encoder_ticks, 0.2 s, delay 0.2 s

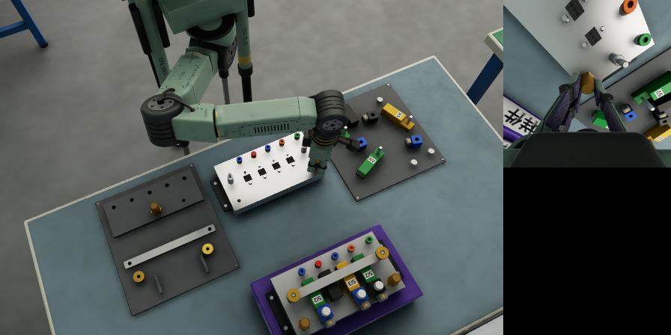R joints 44 111 -77 111 -66 94 18, 644 115 67, 0 0 -100, -78 62 0, 21. Torso joints 573. Base. Camera 1079 -246 1149, -41 17 -90, 41 91 -2
2553,3313,1172,3305,1302,3119,2253,21,573,0,0,2048

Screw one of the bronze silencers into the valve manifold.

2562,3319,1166,3306,1305,3110,2865,0,573,0,0,2048
